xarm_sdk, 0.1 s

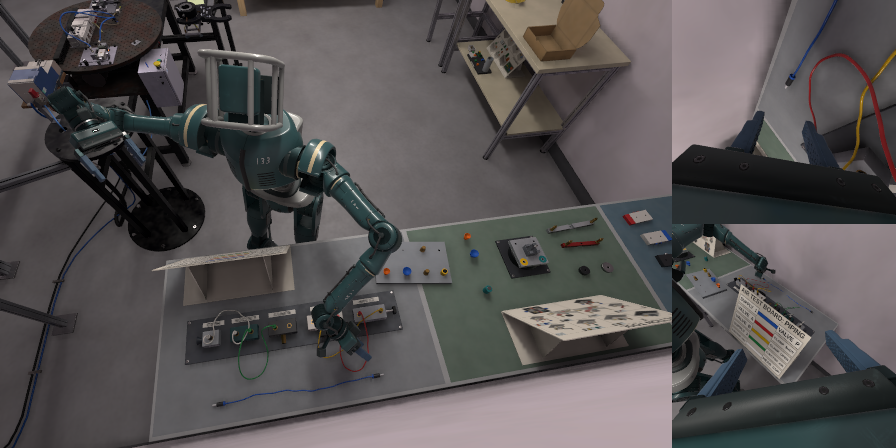R 331 -262 1361, 35 74 -58, 93 -19 32, 110. L 481 545 971, 11 72 -68, -55 -53 -65, 54. Base. Camera 665 489 2099, -46 -15 -88, -36 93 3
right.set_servo_cartesian([330.6, -261.7, 1361.1, 150.7, -48.7, 101.3])
right.set_gripper_position(850)
left.set_servo_cartesian([480.8, 545.1, 971.3, -136.6, 19.7, -28.0])
left.set_gripper_position(418)
base.move(0.0, 0.0, 0.0)

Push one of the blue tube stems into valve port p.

right.set_servo_cartesian([330.6, -261.5, 1361.1, 150.8, -48.7, 101.3])
left.set_servo_cartesian([492.4, 562.4, 963.4, -142.9, 29.7, -38.2])
base.move(0.1, -0.1, 0.0)
